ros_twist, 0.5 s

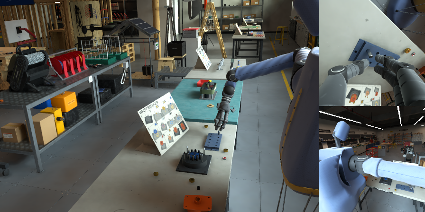R 508 -667 71, 19 50 -84, -50 79 36, 13, tips 0 -19 177, 15 17 178, -15 17 178. Base. Camera 282 1134 871, 31 -89 -33, -95 -31 -5

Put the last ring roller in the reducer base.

twist: {linear: {x: 0.000, y: 0.001, z: -0.035}, angular: {x: 0.00, y: 0.00, z: -0.02}}
gripper: {position: 0.014}
thumb: {thumb_x: 0.000, thumb_y: 0.000, thumb_z: 0.000}
index: {index_x: 0.000, index_y: 0.000, index_z: 0.000}
middle: {middle_x: 0.000, middle_y: 0.000, middle_z: 0.000}
cmd_vel: {linear: {x: 0.000, y: 0.000}, angular: {z: 0.000}}
